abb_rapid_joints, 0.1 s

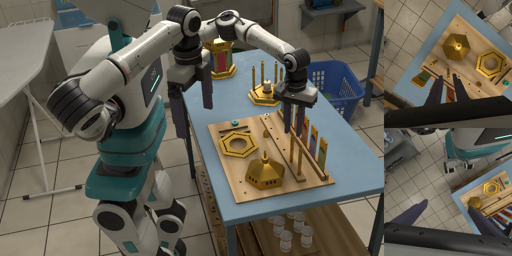R joints 155 48 -116 111 -43 100 -104, 320 -220 402, 0 0 -100, 32 95 0, 128. L joints 101 9 -108 58 -72 83 -67, 575 68 160, 0 0 -100, -92 40 0, 29. Torso joints 390. Base. Camera 534 -1049 982, -21 79 -58, 98 19 -10
T_ROB_R: MoveAbsJ [155.5,47.6,-116.2,110.5,-42.6,100.3,-104.0], vmax, fine, tool0;
T_ROB_R: g_MoveTo 128.0;
T_ROB_L: MoveAbsJ [101.3,8.8,-107.5,57.8,-72.0,83.0,-67.5], vmax, fine, tool0;
T_ROB_L: g_MoveTo 29.5;
Set_torso [390.4];
Set_base [0.0,0.0,0.0];

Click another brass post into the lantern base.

T_ROB_R: MoveAbsJ [155.5,47.7,-116.2,110.6,-42.7,100.3,-104.0], vmax, fine, tool0;
T_ROB_L: MoveAbsJ [100.2,8.6,-110.3,58.3,-71.3,79.7,-67.4], vmax, fine, tool0;
